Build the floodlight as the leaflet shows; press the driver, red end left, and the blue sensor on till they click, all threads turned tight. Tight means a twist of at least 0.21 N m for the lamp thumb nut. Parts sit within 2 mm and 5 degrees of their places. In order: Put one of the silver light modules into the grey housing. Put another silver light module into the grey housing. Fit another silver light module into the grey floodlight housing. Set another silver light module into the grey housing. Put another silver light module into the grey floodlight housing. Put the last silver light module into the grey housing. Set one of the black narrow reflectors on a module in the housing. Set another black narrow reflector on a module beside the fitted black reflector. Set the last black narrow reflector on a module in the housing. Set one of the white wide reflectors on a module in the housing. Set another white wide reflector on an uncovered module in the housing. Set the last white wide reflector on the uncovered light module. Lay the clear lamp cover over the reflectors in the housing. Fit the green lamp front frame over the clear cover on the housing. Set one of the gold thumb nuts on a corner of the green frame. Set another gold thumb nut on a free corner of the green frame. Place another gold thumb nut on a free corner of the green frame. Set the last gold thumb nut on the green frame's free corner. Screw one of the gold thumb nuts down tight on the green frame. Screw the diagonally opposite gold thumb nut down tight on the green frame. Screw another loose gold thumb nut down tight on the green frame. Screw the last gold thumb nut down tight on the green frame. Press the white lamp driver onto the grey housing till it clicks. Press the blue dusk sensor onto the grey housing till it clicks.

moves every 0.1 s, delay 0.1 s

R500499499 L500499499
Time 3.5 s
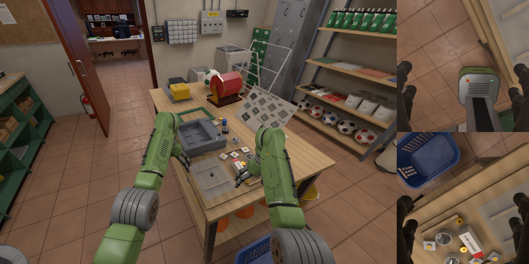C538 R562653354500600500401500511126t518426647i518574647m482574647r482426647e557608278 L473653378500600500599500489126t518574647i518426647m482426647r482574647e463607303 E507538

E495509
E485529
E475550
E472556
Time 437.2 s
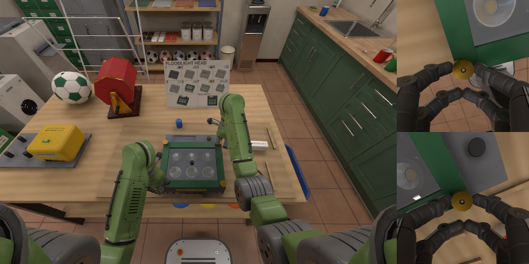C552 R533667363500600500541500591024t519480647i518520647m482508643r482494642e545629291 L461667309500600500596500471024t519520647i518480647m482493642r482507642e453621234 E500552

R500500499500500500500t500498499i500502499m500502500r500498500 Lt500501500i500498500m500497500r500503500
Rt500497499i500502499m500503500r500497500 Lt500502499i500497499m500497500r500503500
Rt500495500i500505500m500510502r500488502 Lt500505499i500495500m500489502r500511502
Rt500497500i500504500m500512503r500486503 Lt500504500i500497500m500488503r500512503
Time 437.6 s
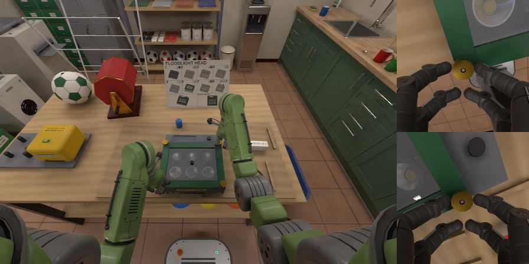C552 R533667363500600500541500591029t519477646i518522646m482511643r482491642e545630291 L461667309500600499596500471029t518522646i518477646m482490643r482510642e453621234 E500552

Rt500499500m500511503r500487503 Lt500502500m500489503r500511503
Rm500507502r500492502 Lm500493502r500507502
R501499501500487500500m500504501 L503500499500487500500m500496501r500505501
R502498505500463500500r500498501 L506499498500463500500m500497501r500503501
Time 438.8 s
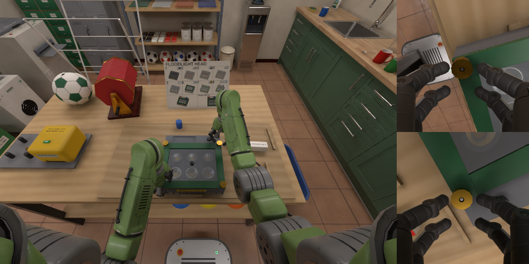C552 R530668370500600500405500531035t519475646i518525647m482524646r482475646e544623296 L467668312500600500519500598034t518525646i518475646m482475647r482525647e453629239 E500552

R490498499500439500500 L499498509500439500500
R491499496500439500500 L496499508500438500500
R492499494501439501500 L494499507500439500500
R493499492501439501500 L493500505500439500500
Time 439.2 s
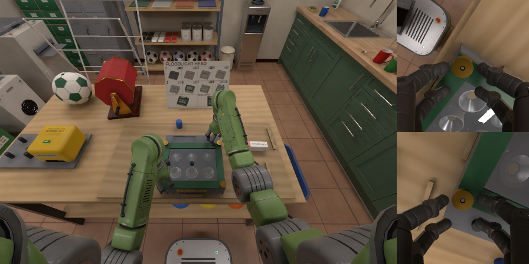C552 R527668369500600500415500447035t519475646i518525647m482524646r482475646e542620295 L466668316500600500436500577034t518525646i518475646m482475647r482525647e454633244 E500552

R494499491500438500500 L492500503500439500500
R496499490500438499500 L491499501500439500500
R499499490500439500500 L491499499500439500500
R501500489500440500500 L491500497500439500500
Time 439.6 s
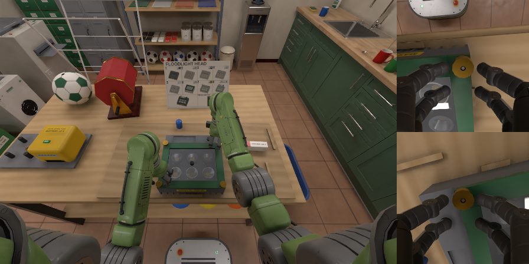C552 R524668366500600500478500402035t519475646i518525647m482524646r482475646e542618292 L463668318500600500400500510034t518525646i518475646m482475647r482525647e454633246 E500552

R503499490500439500500 L491500496500439500500
R505499490500439500500 L492499494500439500500
R507499492500439500500 L494499492500439500500
R508500493500439500500 L496499490500438500500
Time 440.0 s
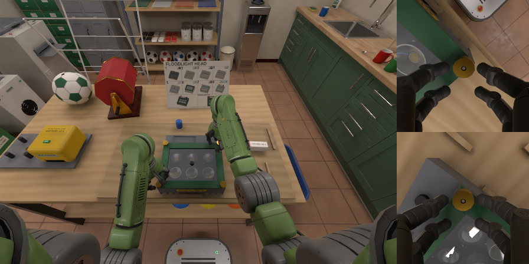C552 R526668362500600500570500428035t519475646i518525647m482524646r482475646e543616288 L459668316500600500438500422034t518525646i518475646m482475647r482525647e454633244 E500552

R509500495500439500500 L498500489500439500500
R510499497500438500500 L499500490500439500500
R510499499500439500500t500505500i500495500m500496500r500505500 L502500490499439500500t500496500i500505500m500505500r500495500
R509500502500439500500t500509500 L504500490499439500500
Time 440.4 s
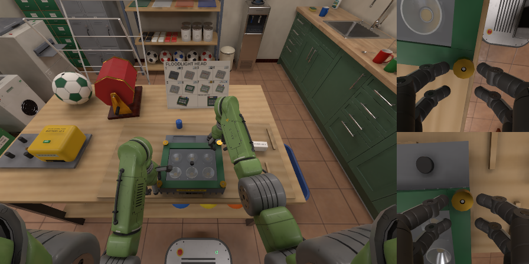C552 R529668361500600500600500509034t519475646i518525647m482524646r482476646e545613285 L458668312500600500522500402034t518525646i518475646m482475647r482525647e454633241 E500552

R507501502500452500500t500504500i500495500m500496500r500505500e503488502 L504500493500452500500t500496500i500505500m500505500r500495500
R504500501500475500500t500499500i500495500m500496500r500505500 L502500496500475500500t500496500i500505500m500505500r500495500
Ri500499500m500496500 L501500498500493500500t500498500i500505500m500504500r500496500
Rt500501500m500499500r500501500 Lt500490496i500515494m500515494r500485494
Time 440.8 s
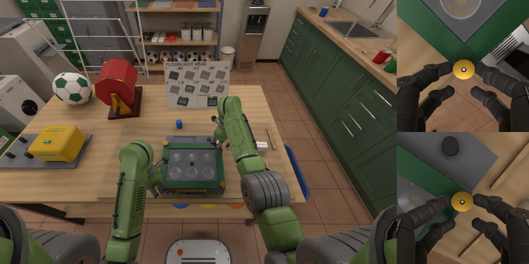C552 R532669362500600500580500560026t519478647i518520647m482519646r482482646e546609286 L459668310500600500570500428025t518521647i518480647m482482647r482518647e454634238 E500552

Rt500513496i500484494m500486495r500514494 Lt500479491i500530485m500529485r500472485
Rt500523490i500469485m500472486r500529485 Lt500474487i500537479m500532481r500468481
R499499499501504500500t500528486i500461478m500466480r500534479 L500499500500504500500t500477489i500533482m500519489r500481489
R497498497501524500500t500525488i500465481m500479488r500521488 L498499502500525500500t500477490i500533483m500518490r500481490
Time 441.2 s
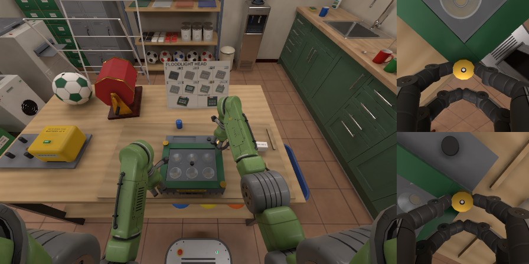C552 R532669361500600500580500559021t519481646i518518646m482506641r482495641e546609286 L459669310500600500569499428021t518519646i518482646m482495641r482505641e454634238 E500552

R493498496500547500500t500524489i500466483m500481490r500519490 L496499506501547500500t500478491i500532485m500518491r500483492
R491498497500559501500t500522490i500468484m500483491r500517491 L497499508501559500500i500531485m500517491
R490498499500561500500t500521491i500470486m500484492r500515492 L498499509500561500500t500479492i500530486m500516492r500484492
R491499501500562500500t500520492i500471487m500486493r500514493 L501499509500561500500t500480492i500528487m500515492r500485492
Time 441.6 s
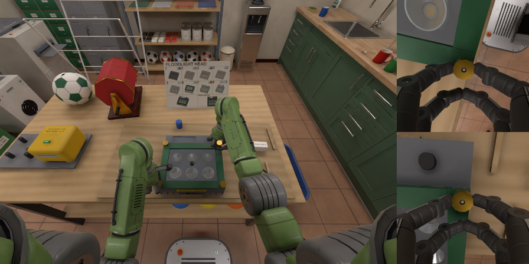C552 R529669361500600500600500508021t518481646i518518646m482506642r482496641e545612285 L458669312500600500521500402021t518519646i518482646m482495642r482505642e454631239 E500552

R491499503500562500500t500519493i500473488m500487494r500512494 L503499509501562500500t500481492i500526488m500513493r500487493
R492499504501561500500t500518493i500474488m500488494r500511494 L505499507501562500500t500482493i500524490m500511495r500489495
R493499506500561500500t500517493i500475489m500489495r500510495 L506499506501561500500t500483493i500522490m500510495r500490495
R495499508500561500500t500515494i500477490m500491496r500509496 L508499505500561500500t500484494i500522491m500509496r500491496
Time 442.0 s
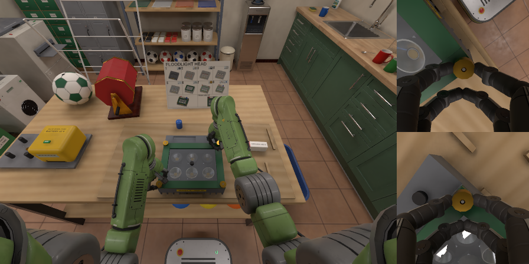C552 R525669362500600500561500421021t518481646i518518646m482506642r482496642e543616287 L459669316500600500428500430021t519519646i518482646m482494642r482505642e454627242 E500552

R497499508500562500500t500514495i500478491m500492497r500507497 L509499503500561500500t500485494i500521491r500492496
R500499509501562500500i500479492m500493497r500506497 L509500501500561499500m500508496e500494502
R502499509500562500500t500513495i500480492m500494497e500503510 L509500499500561499500t499485495i500520492r500493497e500499501
R504499508500561500500i500481493r500505498e500498507 L509499497501561500500t499486495e500503500
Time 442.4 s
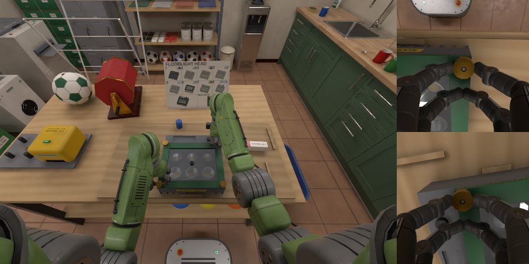C552 R524668366500600500487500401022t518481646i518519646m482507643r482495642e542619292 L462668318500600499400500500021t519519646i518482646m482494642r482506642e454623243 E500552

R505499508500561500500t500512496i500482493m500495498r500504498e501496504 L509499496501561500500e500503498
R507499506500561500500t500511496m500496499e501497504 L507500494500561500500i500520492m500507497r500493497e499502496
R508499504500561500500i500483494r500503499e502497503 L506499492500562500500e499501495
R509499502500562500500m500497499e502497502 L504500491500562500500t500488495i500519492m500506497r500494497e499500493
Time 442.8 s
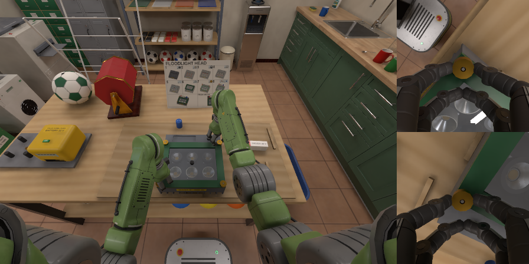C552 R527667369500600500415500447022t518481647i518519647m482507643r482495642e542617295 L466667316500600500436500577022t518519646i518481647m482494642r482506642e454623242 E500552

R510499501500562500500t500511496i500484494e502498499 L502500490500561500500t500488496i500519493r500495498e498500492
R510500498500562500500i499485494r500502499 L500499490500561499500t500489496i500519493m500505498e498500492
R509499496500561500500t500510496i499485495m500498499e502505499 L498499490500562499500e499501492
R508499494500562500500e502501499 L496500491500562500500e499501492
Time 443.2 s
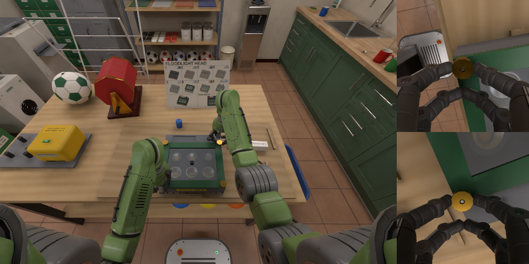C552 R530667370500600500405500533022t518481647i518519647m482507643r482494643e544617295 L467667312500600500520500598022t519518646i518481647m482494643r482506643e453623239 E500552

R507499493500562500500e502498497 L494500492500561500500e499500492
R506500491500561500500t500512496r500503499 L493500493500561500500t500490496i500518493m500505498r500496498e500500493
R504500490500561500500i499485494m500496498e502506496 L492500495500561500500e500500495
R501500489500562500500e501502497 L491500498500562500500m500504498e501500497
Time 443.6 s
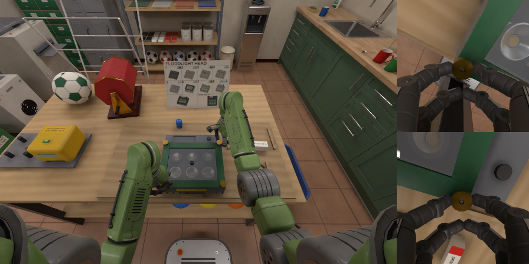C552 R533667367500600500466500594022t518480647i518518647m482508643r482494643e545619292 L464667309500600500589500546022t518518646i518481647m482494643r482506643e453623235 E500552

R499499490500557500500t500509497i499488496m500497499 L491500500500557500500t500492498i500513496m500503499r500497499e501497498
R499499493500537500500t500503499i500496499m500499500r500501500 L494500500500537500500t500497500i500505499m500501500r500499500
R500500497500515500500t500499500i500501500m500501500r500499500 Lt500500499i500499500m500499500r500501500
Rt500498500m500502500r500499500 L500500499500502500500t500501499i500498500m500499500r500501500
